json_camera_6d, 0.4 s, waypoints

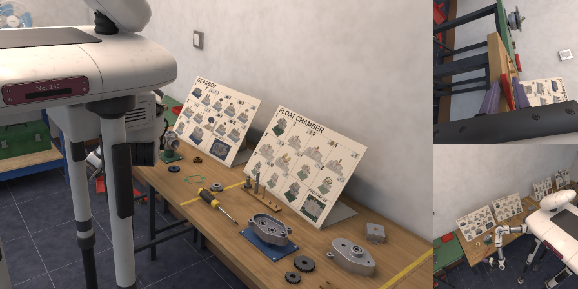R -424 27 1632, 24 -30 92, 11 -94 -33, 24. Base. Camera 753, 6 -90 -43
{"arm": {"position": [-0.424, 0.027, 1.632], "rotation": [-0.965, -0.183, 0.190, 0.113, -0.937, -0.330], "gripper": 0.024}, "base": [0.000, 0.000, 0.000]}

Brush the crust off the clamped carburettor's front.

{"arm": {"position": [-0.425, 0.027, 1.633], "rotation": [-0.965, -0.182, 0.190, 0.113, -0.938, -0.327], "gripper": 0.000}, "base": [0.000, 0.000, -0.001]}
